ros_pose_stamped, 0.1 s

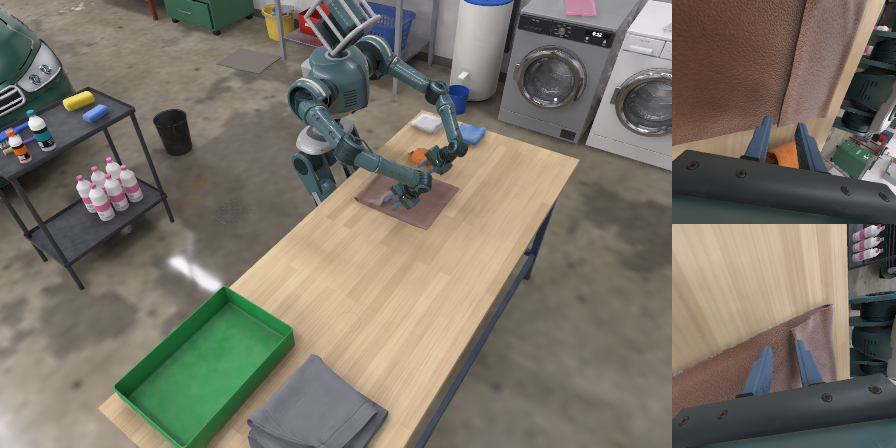R 412 -204 49, -63 0 -78, -78 -1 63, 29. L 416 53 50, -64 -1 -76, -76 1 64, 31. Base. Camera 1149 -1467 1350, -45 56 -69, 80 59 -4
right_pose: {position: {x: 0.4123, y: -0.2036, z: 0.0494}, orientation: {x: 0.669, y: -0.664, z: -0.236, w: 0.236}}
right_gripper: {position: 0.0294}
left_pose: {position: {x: 0.4161, y: 0.0532, z: 0.0504}, orientation: {x: 0.663, y: -0.665, z: -0.240, w: 0.246}}
left_gripper: {position: 0.0306}
base: {forward: 0.0000, left: 0.0000, turn_left: 0.000}

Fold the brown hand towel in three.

right_pose: {position: {x: 0.4191, y: -0.2030, z: 0.0563}, orientation: {x: 0.674, y: -0.670, z: -0.220, w: 0.220}}
right_gripper: {position: 0.0334}
left_pose: {position: {x: 0.4215, y: 0.0530, z: 0.0571}, orientation: {x: 0.668, y: -0.671, z: -0.223, w: 0.230}}
left_gripper: {position: 0.0326}
base: {forward: -0.0001, left: 0.0002, turn_left: 0.000}
